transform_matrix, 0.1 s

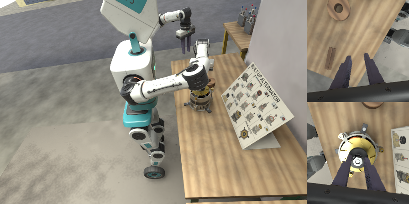R 414 -8 187, 0 0 -100, 95 -32 0, 32. L 358 300 248, 0 0 -100, -82 -58 0, 33. Base. Camera 257 -817 887, -14 69 -71, 99 3 -16
right matrix: 0.318 0.948 0.002 0.414 0.948 -0.318 -0.001 -0.008 -0.001 0.002 -1.000 0.187; gripper: 0.032
left matrix: 0.576 -0.818 0.002 0.358 -0.818 -0.576 0.004 0.300 -0.002 -0.004 -1.000 0.248; gripper: 0.033
base: 0.000 0.000 0.000

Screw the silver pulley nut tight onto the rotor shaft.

right matrix: -0.138 0.990 0.002 0.414 0.990 0.138 -0.001 -0.008 -0.001 0.002 -1.000 0.187
left matrix: 0.576 -0.818 0.002 0.358 -0.818 -0.576 0.004 0.299 -0.002 -0.004 -1.000 0.248
